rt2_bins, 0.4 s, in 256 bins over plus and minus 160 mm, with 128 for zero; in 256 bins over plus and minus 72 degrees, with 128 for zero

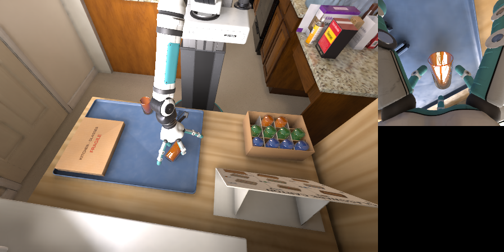R 625 -45 840, 12 20 -97, 99 9 14, 158, tips 0 -118 127, 111 -36 129, 26 35 149, -69 95 129, -40 -13 148. Base. Camera 986 47 1552, -56 -6 -83, -14 99 2

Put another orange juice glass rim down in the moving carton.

0 161 112 125 128 129 135 0 128 128 128 128 128 128 126 127 127 128 128 128 129 128 128 128 128 128
